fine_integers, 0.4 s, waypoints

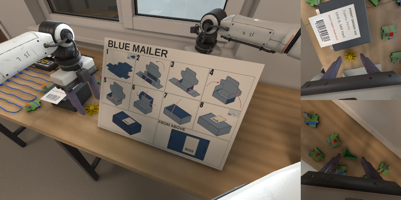R 553 -392 37, 13 -3 -99, -21 -98 0, 84. L 581 47 35, -3 -2 -100, 68 -74 0, 76. Base. Camera 146 -30 439, 65 -26 -71, -37 -93 0
55276,-39158,3684,31047,-3340,2047,8365,58067,4679,3480,29140,11377,-515,7641,0,0,0

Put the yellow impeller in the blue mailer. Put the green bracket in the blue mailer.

55551,-39219,1597,31045,-3349,2094,8365,57960,4617,1379,29121,11371,-497,7641,-11,1,0
